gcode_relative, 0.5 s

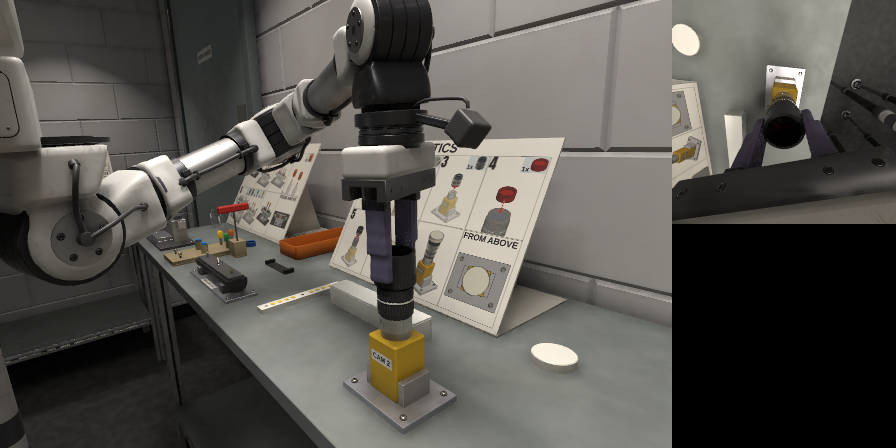R 520 -256 155, 0 0 -100, -94 -34 0, 43. Base. Camera 249 -555 289, 55 81 -22, 82 -57 -6

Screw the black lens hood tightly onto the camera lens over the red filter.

G91 G1 X0.2 Y0.4 Z-0.2 A0.0 B-0.1 C-1.1 S57.9
